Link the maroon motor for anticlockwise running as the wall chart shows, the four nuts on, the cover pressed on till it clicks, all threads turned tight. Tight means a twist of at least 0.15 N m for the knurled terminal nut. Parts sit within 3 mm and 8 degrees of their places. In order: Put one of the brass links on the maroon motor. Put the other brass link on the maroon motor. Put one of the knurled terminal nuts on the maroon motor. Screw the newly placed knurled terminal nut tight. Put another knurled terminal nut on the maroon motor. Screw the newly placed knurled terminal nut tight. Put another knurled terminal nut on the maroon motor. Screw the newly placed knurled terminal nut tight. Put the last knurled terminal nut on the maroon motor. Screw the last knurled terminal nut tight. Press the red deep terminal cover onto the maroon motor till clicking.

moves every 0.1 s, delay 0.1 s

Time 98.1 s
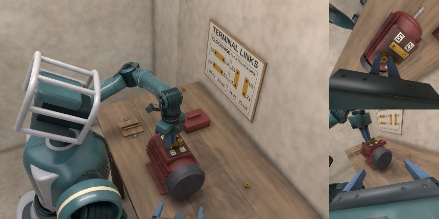C540 R511713384521534592598492481110e448739304 L503719454500600500567500574018e466683517

hold
hold
hold
hold
L499501500500483501500
L499502500500459501500
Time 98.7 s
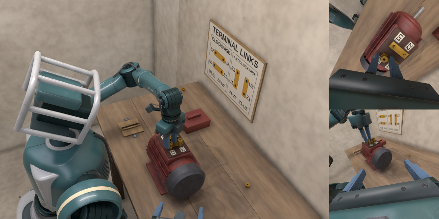C540 R511713384521534592598492481110e448739304 L503719454499600500561501579028e466682517

L500502501500443500500
L500501501501439500500
L500500500500438500500e496488500
L500500499500439500500
L500499500499439500500
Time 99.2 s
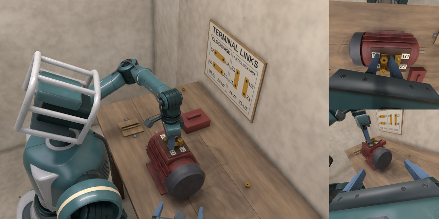C540 R511713384521534592598492481110e448739304 L503720454500600501459499591028e464677517

L500500500499438500500e494486500
L500500500499438500500
L500499500500439501500
L500499500500439501500
L500500500500438500500e494485497
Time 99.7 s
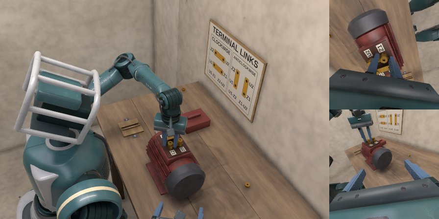C540 R511713384521534592598493481110e448739304 L503719454499600500400499504028e462671516

L500500500500438500500
L500499500499439500500
L501499500499439500500
L500500500500438500500e492482494
L500500500500438500500
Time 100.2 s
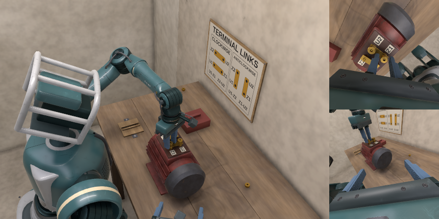C540 R511713384521534592598492481110e448739304 L503720454499600500453500412028e458663514

L500499500500439500500
L500499500499439500500
L500500500499439500500e492482490
L500500500500439501500
L500499500500438501500
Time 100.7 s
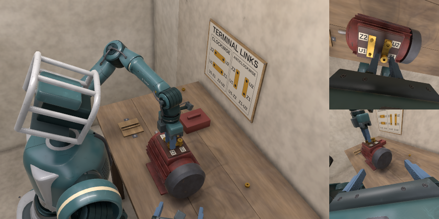C540 R511713384521534592598492481110e448739304 L503720454499600500558501418028e454654510

L501499499499438500500
L500500499499439500484
L500500500500456500500
L500500500500481500500
L501499500500496500500
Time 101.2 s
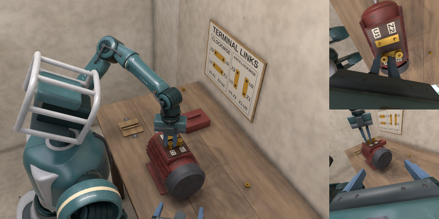C540 R511713384521534592598492481110e448739304 L503720454499600501599501489019e450647505

L501499500500501500500
L501500500500518500500
L501500500500542499490e505510509
L501500500500557499500
L501500500500562499500
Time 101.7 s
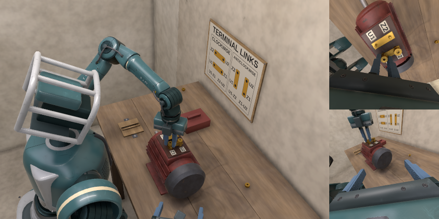C540 R511713384521534592598492481110e448739304 L503720454499600500583501444019e452651508

L501500500500562499500
L501501500500562499500
L501501500500562499500
L501501500500562499500e507515508
L501501500500562499500
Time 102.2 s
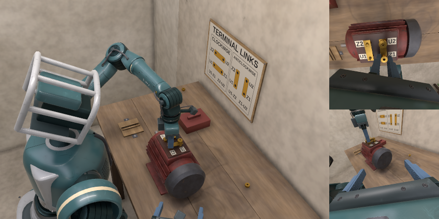C540 R511713384521534592598492481110e448739304 L503719454499600500486500401019e457660513

L501501500500562499500
L501501500500562499500
L500501499500562499500
L500502499500562499500
L500502499500562499500e506513502
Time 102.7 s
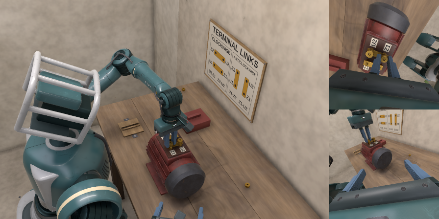C540 R511713384521534592598492481110e448739304 L503719454499600500405499469019e461669516

L500502499500562500500
L500502499500562500500
L500502499500562500500
L499502499500562500500
L499502499500562499500e504511501
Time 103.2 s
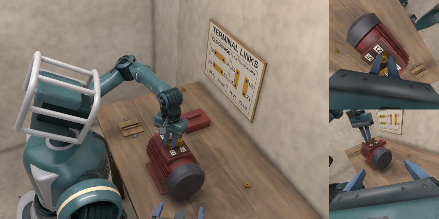C540 R511713384521534592598492481110e448739304 L503719454499600500431499572019e463676517

L499502499500562499500
L499502499500562500500
L499502500500562500500
L499502500500562500500
L499502500501562500510
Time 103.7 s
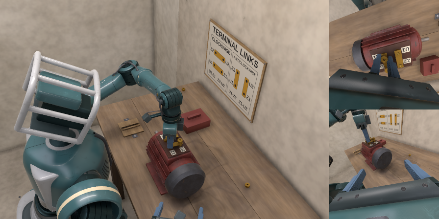C540 R511713384521534592598493481110e448739304 L503719454500600500534500594019e465682517

L499502500501545500500
L499502500500521500500
hold
L500500500500499500500
L500500500500482500500e498494500
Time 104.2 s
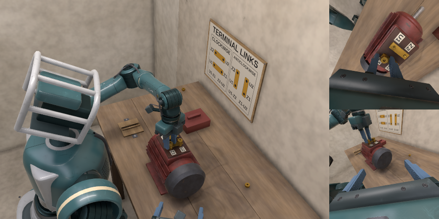C540 R511713384521534592598492481110e448739304 L503720454500600500568500573029e466684517

L500500500500458500500e494481500
L500499500500443500500e492476500
L500499500500439500500
L500500500499438500500e495486499
L500500500499438500500
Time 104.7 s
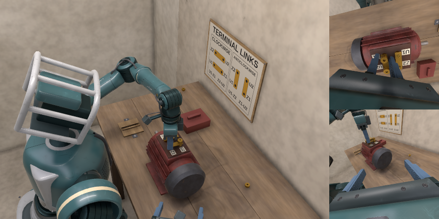C540 R511713384521534592598492481110e448739304 L503720454500600500481500598029e463675517

L500499500500438501500
L500500500500438501500e495486498
L501500500499439500500
L500499500500439500500
L500500500500438500500
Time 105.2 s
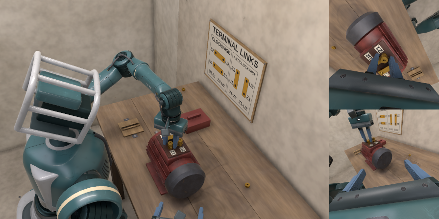C540 R511713384521534592598492481110e448739304 L503720454499600501401499515029e460668516

L500500500500438500500
L500500500499439500500
L500499500499439500500
L500499500500439500500
L500500500500439500500e492483492
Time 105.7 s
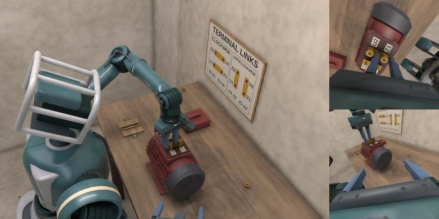C540 R511713384521534592598493481110e448739304 L503720454499600500434500425029e458662514

L500500500500438500500
L500499500499438500500
L501499500499439500500
L501500500499439500500e491481488
L500499499500439501500
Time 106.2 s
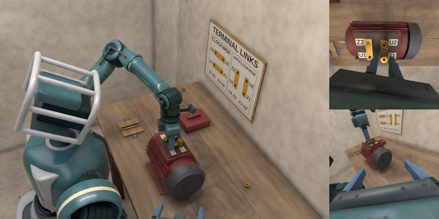C540 R511713384521534592598492481110e448739304 L503720454500600500539500408029e453653509

L500499499500439501471
L500500500499456500500
L500500501500480500500
hold
L501500500500500500500
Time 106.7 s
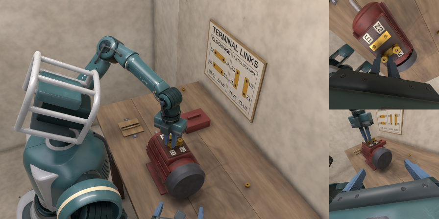C540 R511713384521534592598492481110e448739304 L503720454499600501585501448018e450648505

hold
hold
L501500499500523499500
L501500499500547499500
L501500500500558499500
L500501500500558500500e508515511
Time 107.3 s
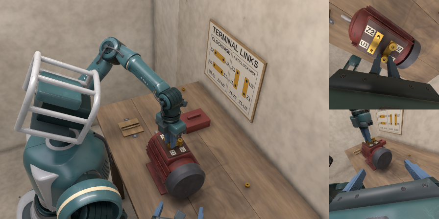C540 R511713384521534592598492481110e448739304 L503720454499600501548501412018e453652509

L500501500500558500500
L500501500500558500500
L500501500500557500500
L500501500500557500500
L500501500500557499500
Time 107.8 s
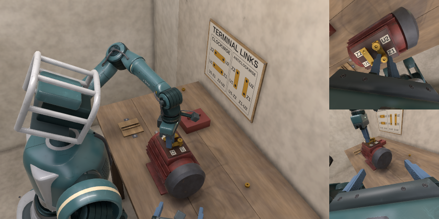C540 R511713384521534592598492481110e448739304 L503719454499600500448500414018e457661514

L500501500500557499500e506514505
L500501500500557500500
L500501500501557500500
L500501500501558500500
L500502500500558500500e505512503
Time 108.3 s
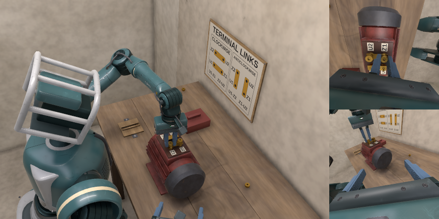C540 R511713384521534592598493481110e448739304 L503719454499600500400499501018e460668516

L500502500500557500500
L500502500500557500500
L500502500500557500500
L500502500500557500500
L500502500500557500500
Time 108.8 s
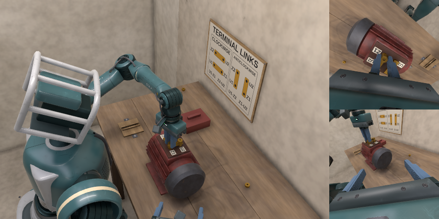C540 R511713384521534592598492481110e448739304 L503719454499600500450499586018e463675517

L499502500500558500500
L499502500500558500500e503508500
L499502500500555500500
L499502500500543500500
L500500500500490500500
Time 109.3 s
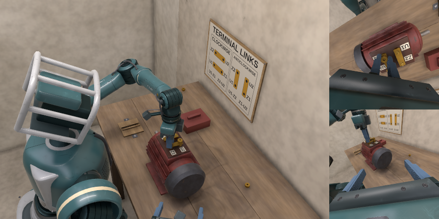C540 R511713384521534592598492481110e448739304 L503719454499600500540500591019e465680517

hold
hold
hold
hold
L500500500500499500511
hold
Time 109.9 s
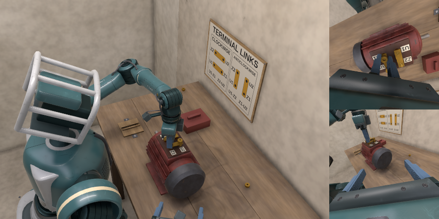C540 R511713384521534592598492481110e448739304 L503719454499600500520500598019e464679517

hold
hold
L500497500
L500484501
L501473506498497500533e492482501
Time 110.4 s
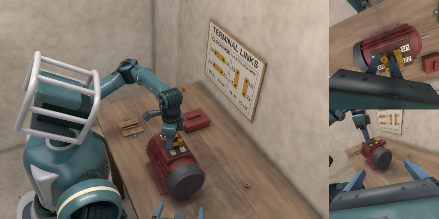C540 R511713384521534592598492481110e448739304 L503717454499600500519500598029e464678517

L503473523494486500500e481484517
L506480542489473499500
L507488555485466499500
L509493560483463499500
L509497562483461500500
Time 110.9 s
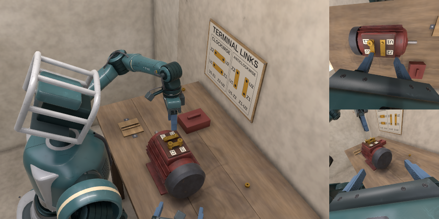C540 R511713384521534592598492481110e448739304 L506707475505598481473520594062e449677533

L510500563484461499500
L510503563484461499500
L511507563484461499500
L511512563483460499500e462516520
L510517562483460499500
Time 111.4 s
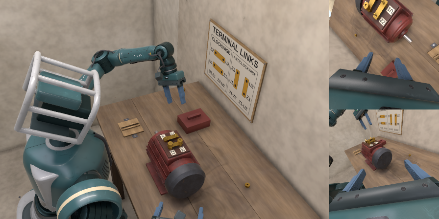C540 R511713384521534592598493481110e448739304 L513711511531588462418544536062e429687548

L510521561484461499500
L510525560485462499500
L510527560484462499500
L509528561484461498500
L509529561485461498500
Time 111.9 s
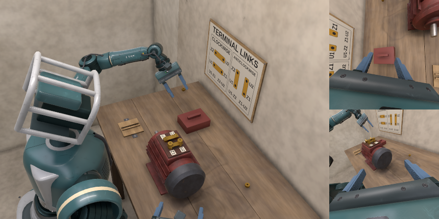C540 R511713384521534592598492481110e448739304 L518724543557576470419545461062e414697553

L509529561485462499500
L508528561484462499500e494508501
L508529562484461498500e498507500
L507528562485461498500e504506500
L507530562485462499500e511508498
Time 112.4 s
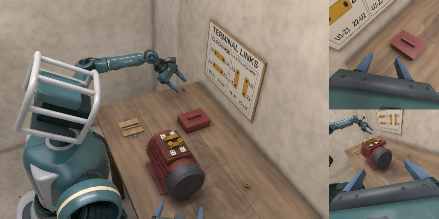C540 R511713384521534592598492481110e448739304 L522738572571570492462528412062e411702553

L507529561484462499500e519507497
L506529560485462499500e525507495
L505529556486463499500e531508493
L504529546488469499500e533510491
L503528528493481499500e525511492
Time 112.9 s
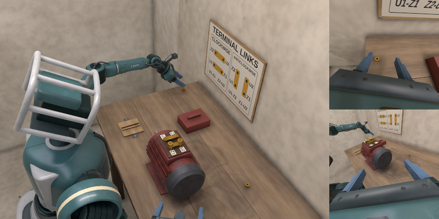C540 R511713384521534592598492481110e448739304 L525753602568571519525502403062e424706551

L503523512
L502513502
hold
hold
hold
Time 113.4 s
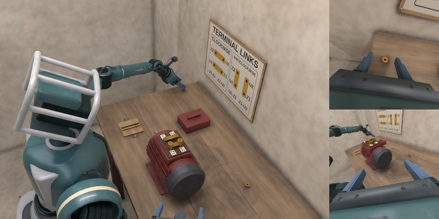C540 R511713384521534592598492481110e448739304 L526760605567571522531500405062e428709549

hold
hold
L501500499
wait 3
L505505499500501500476
L508511498
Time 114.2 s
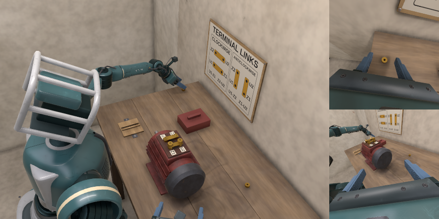C540 R511713384521534592598492481110e448739304 L526760604567571522531500405062e429710549

L508514498
L504512499
L501511499
L500510500
L500506501
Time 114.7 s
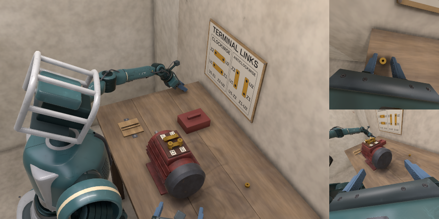C540 R511713384521534592598492481110e448739304 L529766604568571521530500405038e433713546

hold
hold
hold
L500500500500500500462
hold
L500500500
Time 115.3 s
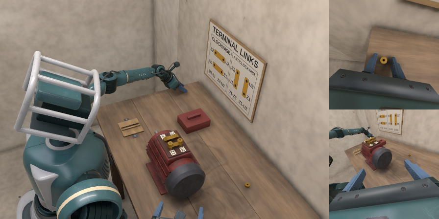C540 R511713384521534592598492481110e448739304 L529767604568571521530500405031e434714546

hold
hold
hold
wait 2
L500488498
L500474494501501500500
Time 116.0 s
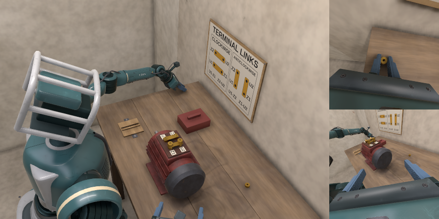C540 R511713384521534592598492481110e448739304 L529767604567571521530500405018e433713547

L498465481501505500500
L496466464500509500500
L494468451499511500500
L493469445499512500500
L493470443499513500500
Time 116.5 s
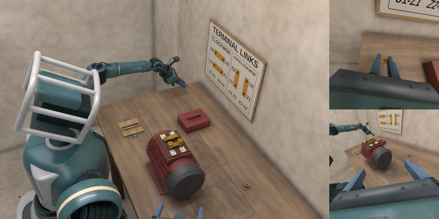C540 R511713384521534592598492481110e448739304 L527750588570570513518501402018e417702553

L492470443499513500500
L493469443499513500500
L493469443499513500500
L493470444499513501500
L493470444499513501500e493490500
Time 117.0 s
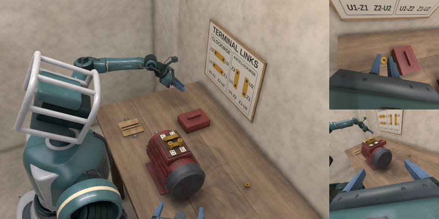C540 R511713384521534592598493481110e448739304 L522734558571570497496501400018e407698554

L492469443499513500500e497487499
L492469442499513500500
L492472442500513500500
L493473441500514500500
L492478439499514500500
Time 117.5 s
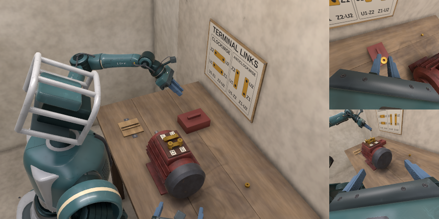C540 R511713384521534592598492481110e448740304 L517719529568571482473501404018e407692553

L491483438499513500500
L491488437500513500500
L490492437500513500500
L490497436499513500500e519490496
L490501437499513500500e522488494
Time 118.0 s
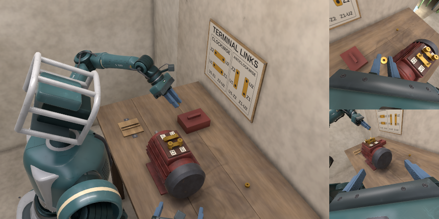C540 R511713384521534592598492481110e448739304 L512712496562571466451501413018e415688552

L491503441500512500500e525491493
L491503447500511500500e525494492
L493502459500508500500
L495501472499506500500
L498501485
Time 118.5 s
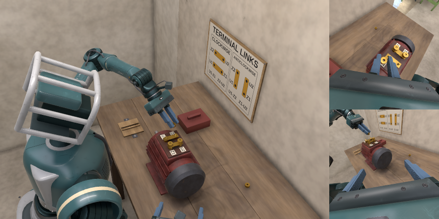C540 R511713384521534592598493481110e448739304 L507713470554571455436501423018e426685548

L499501495
hold
hold
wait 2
L501500500
L502501498
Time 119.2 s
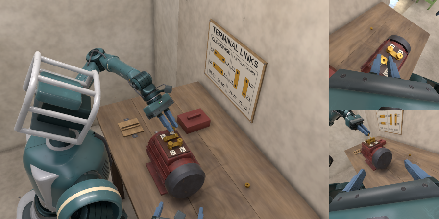C540 R511713384521534592598492481110e448739304 L507713467554571454435500424018e427685548

L504502497
L504502497
L504502497
L503502497
L503503497
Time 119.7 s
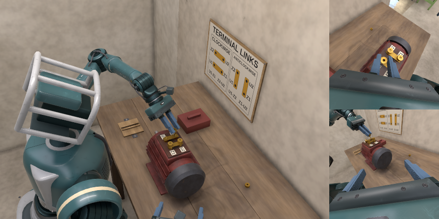C540 R511713384521534592598492481110e448739304 L509714466554571454435500424018e429685547

L502504498
L502505499
L501505499
L500505499
L499505500
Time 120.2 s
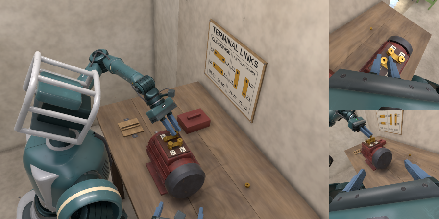C540 R511713384521534592598492481110e448739304 L510717465554571454435500424018e430685547

L500506500
L500507499
L500500500500500500500
hold
hold
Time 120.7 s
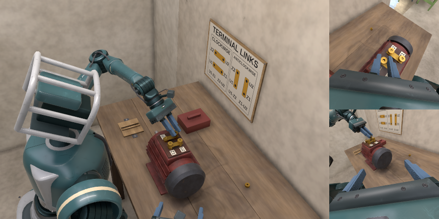C540 R511713384521534592598493481110e448739304 L510717465554570454435500424018e430686547

hold
hold
hold
L500500499500500501511
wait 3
L500500500501500501500
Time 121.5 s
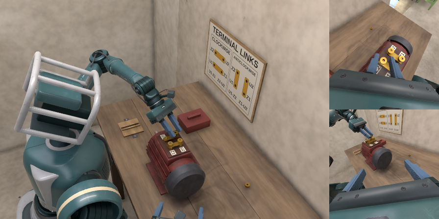C540 R511713384521534592598492481110e448739304 L510717465554571454435500424029e430686547

L500500500506496508500
L500501500512489516500
L500501500514480522500
L500501501513472524500
L499501502509463525500e531463460
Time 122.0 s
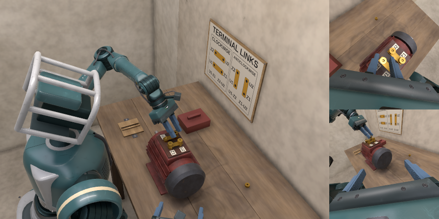C540 R511713384521534592598492481110e448739304 L510718465541588477452499412029e443673536

L498501502506456526500
L497501502502452527500
L497502501498452527500
L498501500496452518500
L499500499498452507500
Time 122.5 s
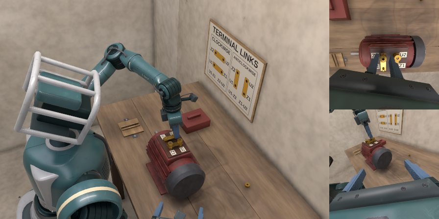C540 R511713384521534592598493481110e448739304 L508718466500600500540500408029e455664520

L500500500500452501500e496487493
L500500500500451500500
L501500500500451500500
L500500500500452500500
L500499500499452499500
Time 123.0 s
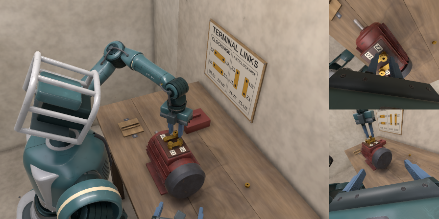C540 R511713384521534592598492481110e448739304 L508718466499600501593502464029e453658516

L500499500499452499500
L500500500500451500500e494486490
L500500500500452501484
L500499500500467500500
hold
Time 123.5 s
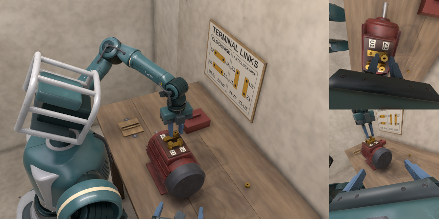C540 R511713384521534592598493481110e448739304 L508718466499600501588501547020e450652512

L500500500500498500500
L500500500500502500500
L500500500500520500491
L500500500500544500500
L500500500500558500500
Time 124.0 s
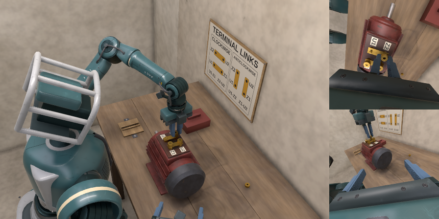C540 R511713384521534592598492481110e448739304 L508718466499600501594501534019e451654514

L500500500500561500500
L501501500500561500500
L501501500500561500500
L502501500500562499500e505512506
L502501500500562499500
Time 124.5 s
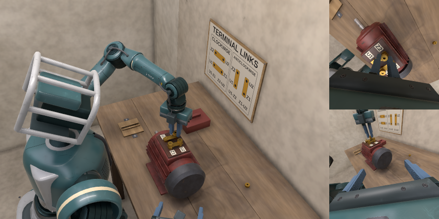C540 R511713384521534592598492481110e448739304 L508718466498600501573502432019e454662519

L502501500500561499500
L503501499500561499500
L503501499500562499500
L502502498499562500500
L501502498499562500500
